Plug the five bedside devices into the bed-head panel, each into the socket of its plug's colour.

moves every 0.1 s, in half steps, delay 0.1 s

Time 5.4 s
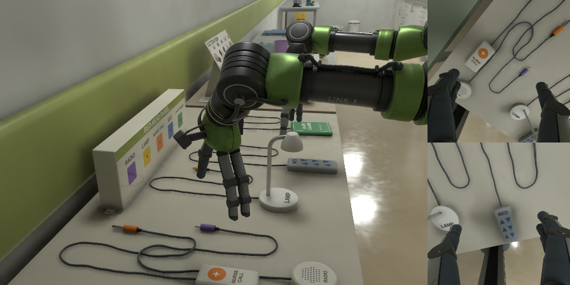C523 R553593506499600499540501592126t500425646i512574647m488574647e640531487 L503585406496600501455497589126t500575645i512426647m488426647e599527371

R502498499 L502498499
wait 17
R503498498501498502500t500501500i500499500m500499500 L503498498498502501500t500499500i500501500m500501500
R509496495506492503500t500509500i500491500m500491500 L504500495492510507500t500491500i500509500m500509500
R514494492514484504500t500512500i500488500m500488500 L504504491485520513500t500488500i500512500m500512500
R521494488523472508500t500511500i500489500m500489500 L507506487476532523500t500489500i500511500m500511500
R525496484530464508500t500510499i500490499m500490499 L505506484468542529500t500489500i500511500m500511500
R529500482534456511500t500511500i500489500m500489500 L507504484461550533500t500489500i500511500m500511500
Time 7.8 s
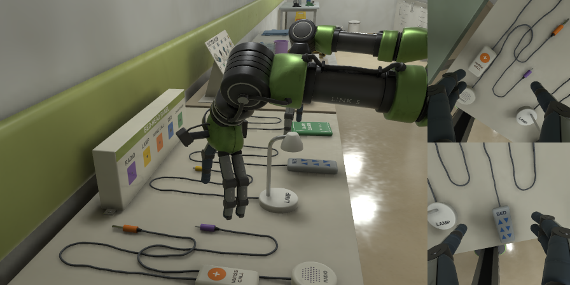C523 R555593506496600506532496595108t500436646i512562647m488562647e643533484 L503586405489599494464501593109t500564646i512438647m488438647e601529372

R528500480535452510500t500511500i500489500m500489500 L506498485459554532500t500489500i500511500m500511500
R527500478535450510500t500512500i500488500m500488500 L505494488458556531500t500489500i500511500m500511500
R524500477534448508500t500511497i500489496m500489496 L503488494458556531500t500489497i500511496m500511496
R524502477534448508500t500511492i500489491m500489491 L505486497458556531500t500489493i500511492m500511492
R524502477533446506500t500513486i500487485m500487485 L509482500458556528500t500488487i500513486m500513486
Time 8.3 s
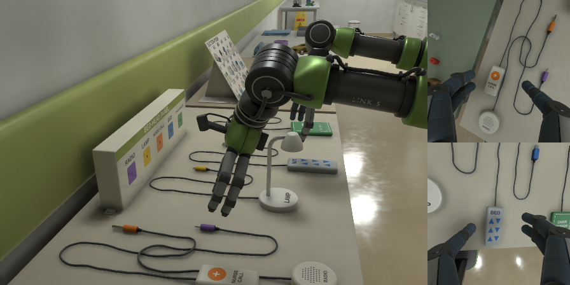C523 R560593502482594527499472596074t500453645i512545646m488545646e652539476 L503586402460588476500526597076t500547645i512454646m488454646e609534373

R525500475532446505500t500512487i500488488m500488488 L511478503457556526500t500488486i500512487m500512487
R524500473531446503500t500511491i500490492m500490492 L513476507457558526500t500489490i500511491m500511491
R526502472531446503500t500502499i500499499m500499499 L515476510456558524500t500490496i500509497m500509497
R525504470531446501500t500510494i500493496m500493496 L519474513456558524500t500494496i500504498m500504498
R525504470530444499500t500506497i500496498m500496498 L521474518455558523500t500497500i500503500m500503500
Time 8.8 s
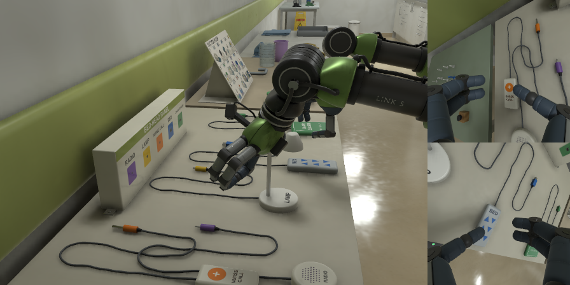C523 R564593497464585538464449578041t500470630i512529631m488529631e663543470 L505581402432569474530558576039t500529630i512473631m488473631e618538373

R525504470530444499500t500513494i500490497m500490497 L527474519456558520500t500494497i500505498m500505498
R526506469529444498500t500498502i500501501m500501501 L531474522455558518500t500487494i500510496m500510496
R528508468529444498500 L533474523454558517500t500497500i500502500m500502500
R530510467529444495500i500504502m500504502 L538474522452558516500t500504503i500497502m500497502
R530510467528444493500 L541474523452558516500
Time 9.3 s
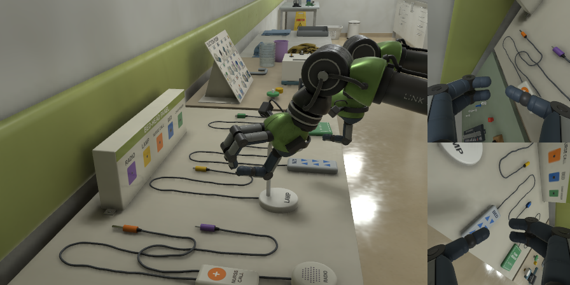C523 R569594491448577538437436544031t500476628i512524630m488524630e673546466 L509575407415551489544583535020t500518625i512481628m488481628e628542372

R531510466527446492500 L547478522452556513500
R532512468527446492500 L551480522451556511500
R535514469528446489500 L555482520450556510500
R536514470528444489500 L558484518449556508500
R539516471529444486500 L562486513448556506500
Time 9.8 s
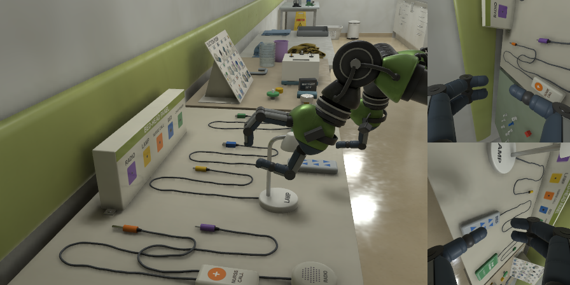C523 R575596484439573530425435505035t500473629i512526631m488526631e683547465 L518571412410542508541590489031t500525629i512476631m488476631e637545369

R541516475529446486500 L566488511448554506500
R544516476528446484500 L569490505446554505500
R545518477530448483500 L572492501445552504500
R547518481530448483500 L574494493443552500500
R548518482530448481500 L576494487443550497500
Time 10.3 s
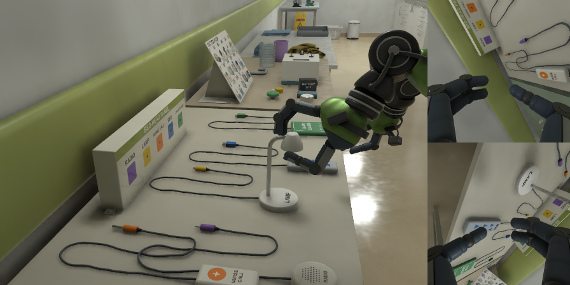C523 R584601478436575519427449456035t500473629i512526631m488526631e693547465 L533568415417547529520575437031t500525630i512476631m488476631e647547364

R548516487530450481500 L576494480442548496500
R550516490531450478500 L578494472441546497500
R552514494531452478500 L579492465440546495500
R553512496533452477500 L579490458439544493500
R550510499531456478500 L578488451440542490500
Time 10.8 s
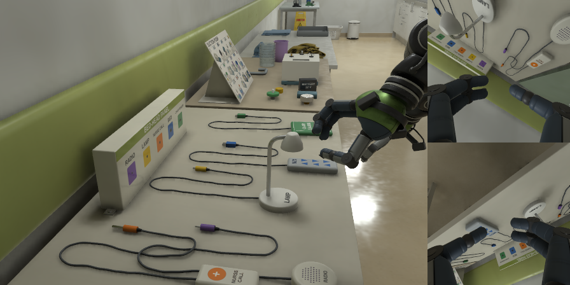C523 R595605475442580513445473421035t500473629i512526631m488526631e702546467 L550567411430564533492540408031t500525630i512476631m488476631e657547358

R545508502529460479500 L575488449443538488500
R537506504525470484500 L563488453453528490500
R525504504518478487500 L547490462464520493500
R515502503510488494500 L527492475479512496500
R507500501505494497500
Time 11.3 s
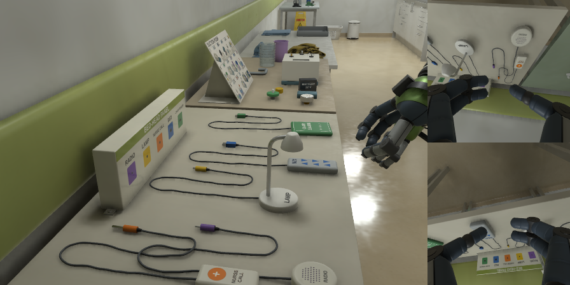C523 R603606475450585515465496406035t500473629i512526631m488526631e709545469 L564565402442578523471506405031t500525630i512476631m488476631e664546351

L503498498497502499500
hold
hold
hold
hold
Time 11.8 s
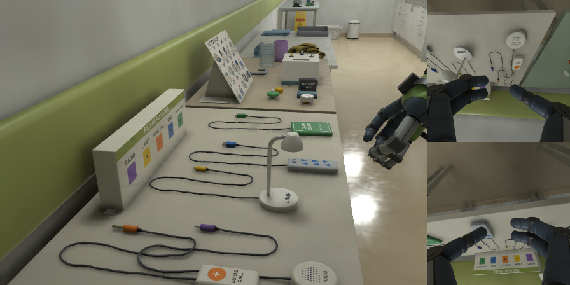C523 R604607476451586516469500405035t500473629i512526631m488526631e709545469 L566565400444581520467500406031t500525630i512476631m488476631e665546351

hold
L503498498
R503498498
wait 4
B504498500
B511494501
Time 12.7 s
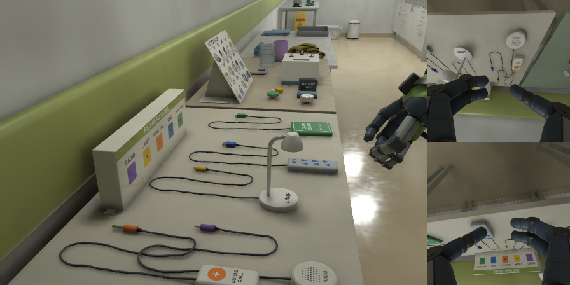C523 R605607475451586516469500405035t500473629i512526631m488526631e709545470 L567565400444581520467500406031t500525630i512476631m488476631e665546351

B519489502
B527485503
B534481504
B540477505
B545474505
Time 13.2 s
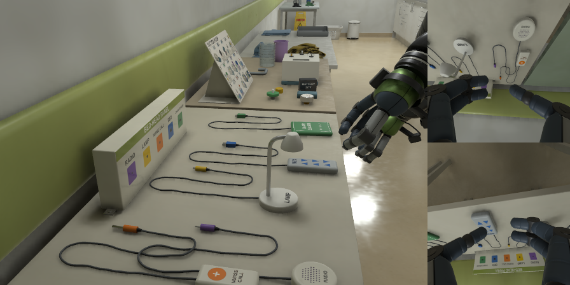C523 R594606485451585516470500405035t500473629i512526631m488526631e700544479 L556565409444581519468500405031t500525630i512476631m488476631e656546360

B550471506
L501500502 B554469506
B557468506
B560467506
B561466507
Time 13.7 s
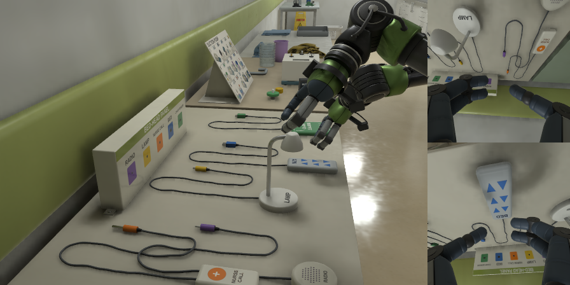C523 R569606508450586515472500404035t500473629i512526631m488526631e676544503 L533565431444581518470500405031t500525630i512476631m488476631e635546382

B560466507
B559467507
B557468507
R504498498 B554469506
B549472505
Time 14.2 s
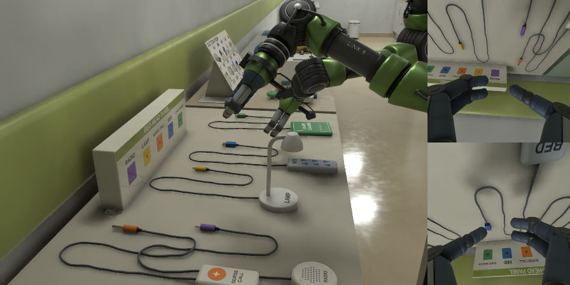C523 R540607532450586513475500403035t500473629i512526631m488526631e648544529 L507565454443581516473500404031t500525630i512476631m488476631e610546408

B544475505
B539478505
B533481504
B526486503
B518490502
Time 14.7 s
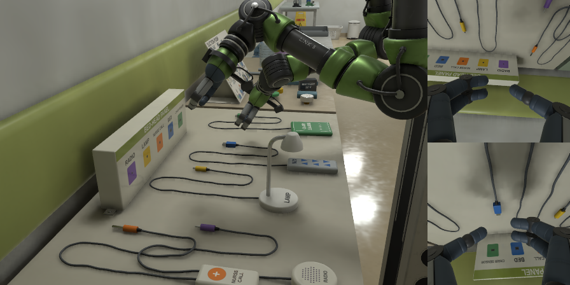C523 R521607547450586512476500403035t500473629i512526631m488526631e627544548 L489565469443581515474500403031t500525630i512476631m488476631e592546426

B510494501
hold
hold
hold
hold
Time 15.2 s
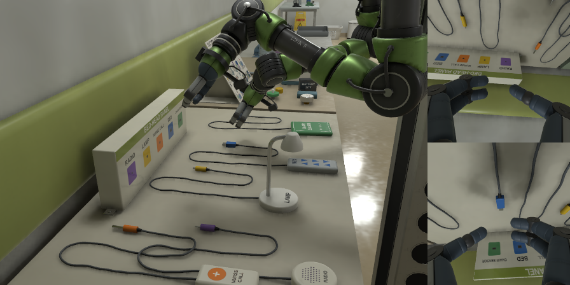C523 R518606550450586512477500403035t500473629i512526631m488526631e623544552 L486565471443581515474500403031t500525630i512476631m488476631e588546430

hold
hold
hold
hold
hold
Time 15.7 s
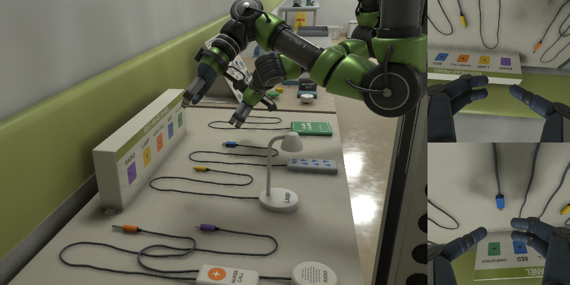C523 R517607550450586512477500403035t500473629i512526631m488526631e623545552 L486565471443581515474500403031t500525630i512476631m488476631e588546430

R501508497497500495500
R497518497495498485500
R492534497491498476500
R488544497489498466500
R487550495486498460500
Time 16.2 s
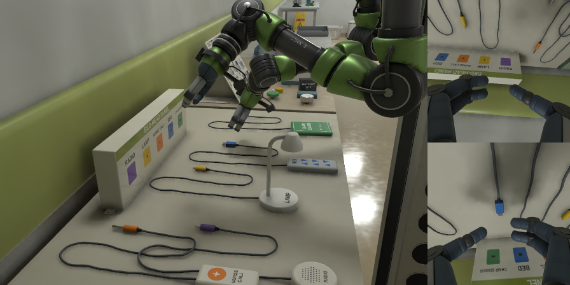C523 R517611549458590509477499403035t500473629i512526631m488526631e619545550 L486565471443581515474500403031t500525630i512476631m488476631e588546430

R487552495485496458500
R491554495487496462500
R495554498488498470500
R497548499493500479500
R500540500
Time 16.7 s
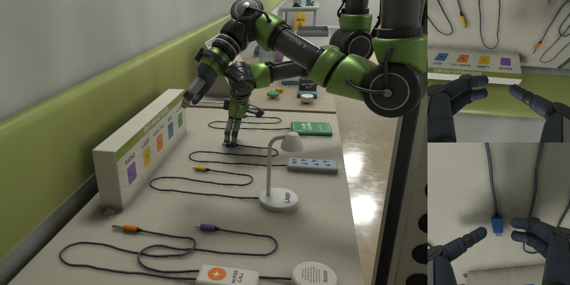C523 R515623548484599499479496402035t500473629i512526631m488526631e604547546 L486565471443581515475500403031t500525630i512476631m488476631e588546430

R502524499
hold
hold
hold
hold
R501502502t500504501i500495500m500495500
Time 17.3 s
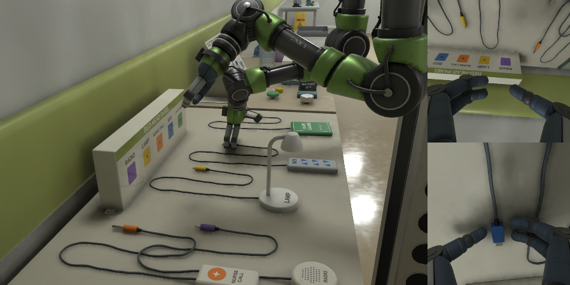C523 R515627548487599499478496402035t500474629i512526631m488526631e600547545 L486565471443581515474500403031t500525630i512476631m488476631e588546430

hold
Rt500504501i500495500m500495500
Rt500505500i500495500m500495500
R499500498t500505500i500495500m500495500
Rt500505500i500495500m500495500
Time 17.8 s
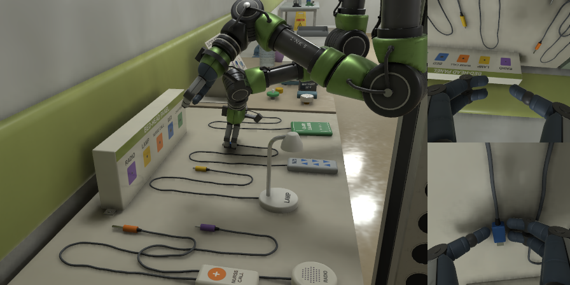C523 R515627549488599499478496402023t500479629i512520631m488520631e600547545 L486565471443581515474500403031t500525630i512476631m488476631e588546430

Rt500504501i500495500m500495500
Rt500504501i500495500m500495500
R502500499t500503498i500497498m500497498
Rt500512492i500491494m500491494
Rt500519485i500485490m500485490
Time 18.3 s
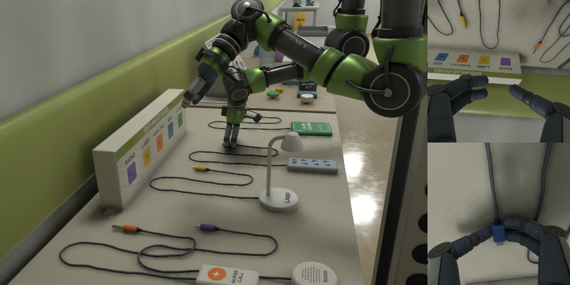C523 R515627548487599498478496402015t500483629i512515631m488515631e600547545 L486565471443581515474500403031t500525630i512476631m488476631e588546430

Rt500521484i500483490m500483490
hold
R502496499t500519488
R502482499t500518488
R500464500500500504500
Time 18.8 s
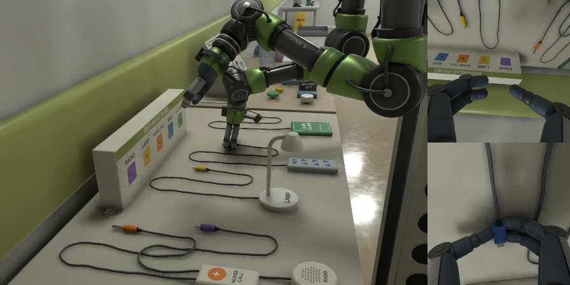C523 R515627548487599498478496402012t500486626i512515630m488515630e600547545 L486565471443581515474500403031t500525630i512476631m488476631e588546430

R495444498502500514500
R486432493505500524500
R468432488506498532500
R448440482506498537500
R424452478504498529500
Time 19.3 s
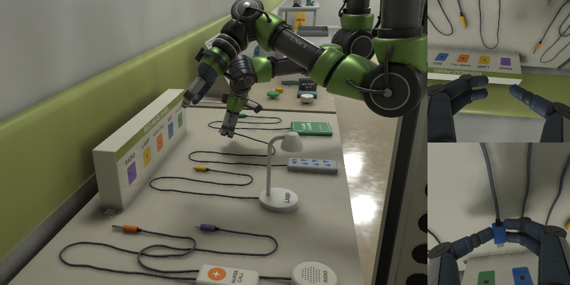C523 R511615547473596501480495402012t500486626i512515630m488515630e606547546 L486565471443581515474500403031t500525630i512476631m488476631e588546430

R404464474499498518500
R392478475495498498500
R392492477492500482500
R407502486488500470500
R428510492489500467500
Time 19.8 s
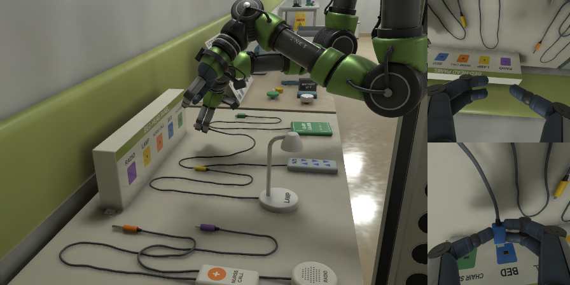C523 R489609542470595498481492402012t500486626i512515630m488515630e591546543 L486565471443581515475500403031t500525630i512476631m488476631e588546430

R453510498492500473500
R471508500495500480500
R487504500
R496502500
hold
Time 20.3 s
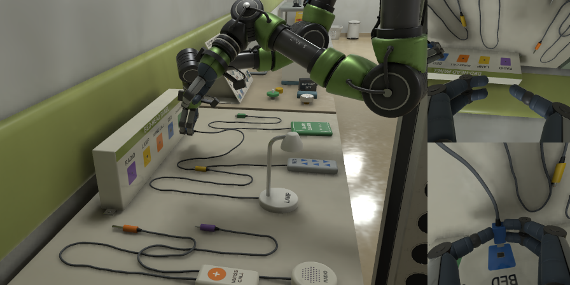C523 R481611541486599494479491403012t500486626i512515630m488515630e570541540 L486565471443581515474500403031t500525630i512476631m488476631e588546430

hold
hold
R489500505498500501500t500518489i500482490m500482490
R476500509496502502500
R469500510495502503500
R473500508
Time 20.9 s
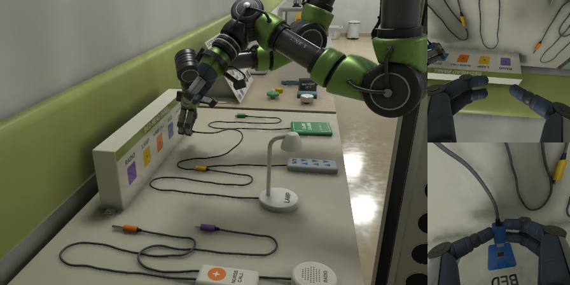C523 R479612542486599493479490403012t500486627i512515630m488515630e568540540 L486565471443581515474500403031t500525630i512476631m488476631e588546430

R479500507
R482498504
R485498505
R482498504
R480498505
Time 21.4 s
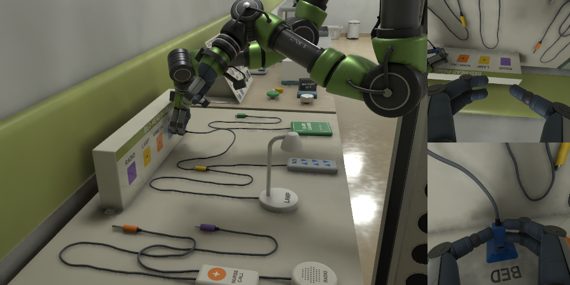C523 R473612543485598491479488403012t500485627i512515630m488515630e563538541 L486565471443581515474500403031t500525630i512476631m488476631e588546430

R477498506
R475498507
R472498506
R477498506
R482498504t500519487i500483491m500483491
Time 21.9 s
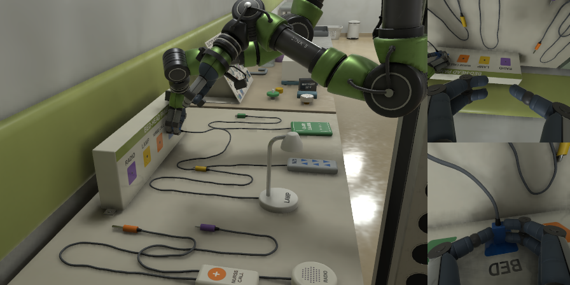C523 R470612544485599492479488403012t500486627i512515630m488515629e558536540 L486565471443581515474500403031t500525630i512476631m488476631e588546430

R488498503
R495498503
R502500499
R506500499
hold
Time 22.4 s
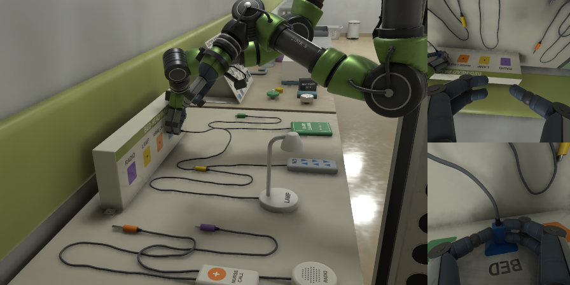C523 R470612544485598492479488403012t500486626i512515630m488515630e559536540 L486565471443581515474500403031t500525630i512476631m488476631e588546430

hold
hold
Rt500515490i500487493m500487493
Rt500505497i500495498m500495498
Rt500499500i500501500m500501500
Rt500498500i500502500m500502500
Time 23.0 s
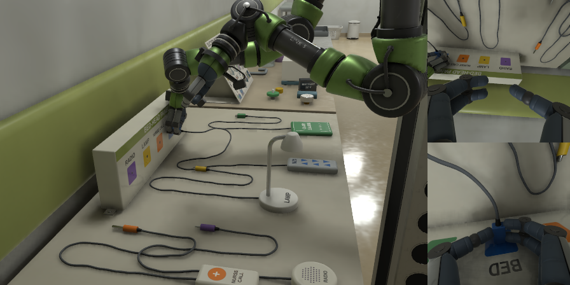C523 R470612544485598491479488403013t500485627i512515630m488515630e559537541 L486565471443581515475500403031t500525630i512476631m488476631e588546430

R504500500t500497500i500503500m500503500
Rt500496500i500503500m500503500
Rt500490501i500509500m500509500
Rt500492502
Ri500506500m500506500
hold
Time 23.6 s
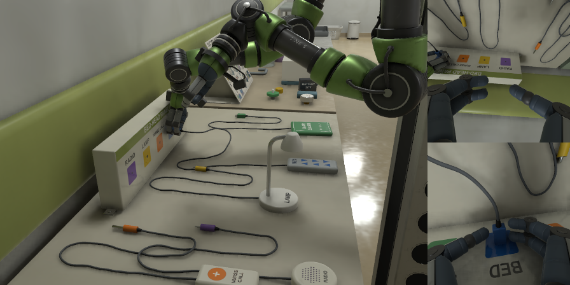C523 R471612544485598491479488403031t500475628i512524630m488524630e560537541 L486565471443581515474500403031t500525630i512476631m488476631e588546430

R502494499t500499501
R508480498
R518464501501500502500
R539448517503498507500
R559440537506498513500
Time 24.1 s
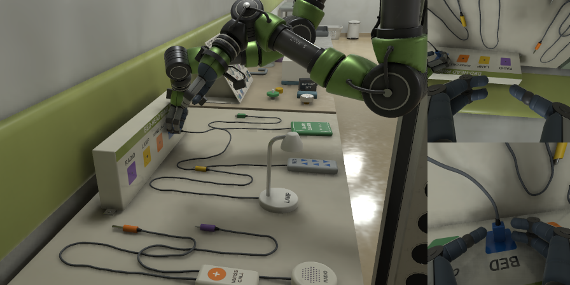C523 R472609544485598492479488403036t500473629i512526630m488526630e562538541 L486565471443581515474500403031t500525630i512476631m488476631e588546430

R575444562508498516500
R581454579508498518500
R582468592508498518500
R581476599508498518500
R580484602510498517500
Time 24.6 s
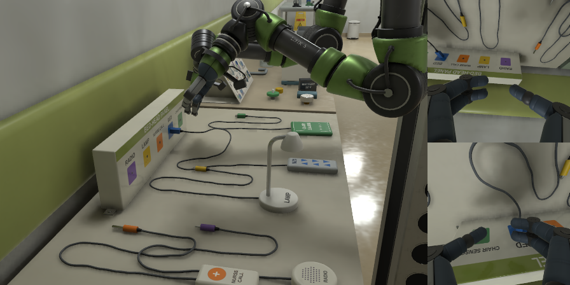C523 R486599557473596496482491402036t500473629i512526630m488526630e584545545 L486565471443581515474500403031t500525630i512476631m488476631e588546430

R578488603509498515500
R577492601509498515500
R577494601508500516500
R576498603508500516500
R576500603509500514500
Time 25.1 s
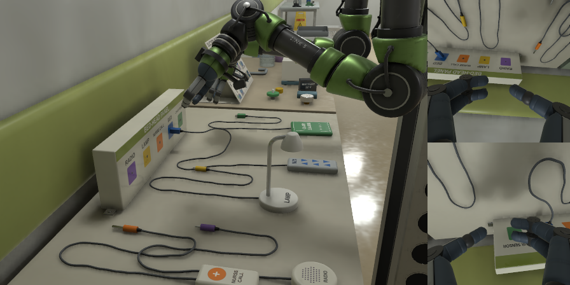C523 R502596579462592501484494401036t500473629i512526630m488526630e605547545 L486565471443581515474500403031t500525630i512476631m488476631e588546430

R575504604509498514500
R574508602508498512500
R572514603507500510500
R571518602507500510500
R569528596507500510500
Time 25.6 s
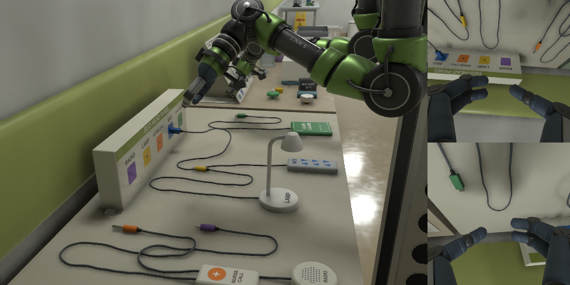C523 R517597602453588504486497401036t500473629i512526630m488526630e615546537 L486565471443581515474500403031t500525630i512476631m488476631e588546430

R562536586507500510500
R545540565
R531536543503500505500
R516522521502500504500
R509510509
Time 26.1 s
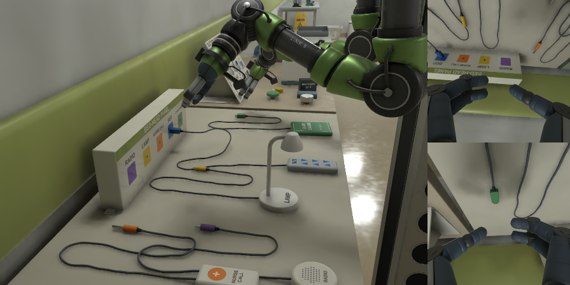C523 R528605620447585507486499401036t500473629i512526630m488526630e612546534 L486565471443581515474500403031t500525630i512476631m488476631e588546430

hold
hold
hold
R501506497500500496500
R498514496499500489500
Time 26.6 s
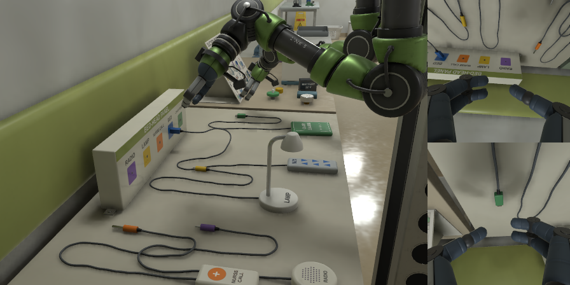C523 R529606621447584507486500401036t500473629i512526630m488526630e611546534 L486565471443581515474500403031t500525630i512476631m488476631e588546430

R497526497495500480500
R497536497494500472500
R494540496491500467500
R496544495490500463500
R494544496490500460500
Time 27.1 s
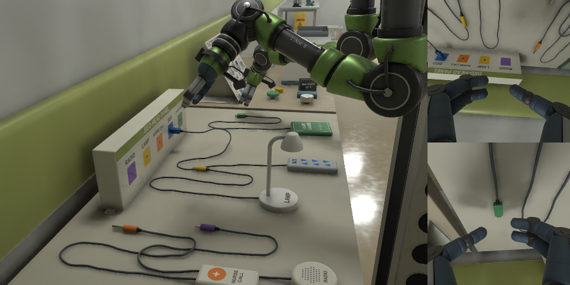C523 R529613620463593504486498401036t500473629i512526630m488526630e608547539 L486565471443581515474500403031t500525630i512476631m488476631e588546430

R495544498491498462500
R497544497492498468500
R499544498494500477500
R501540497
R502532499499500494500
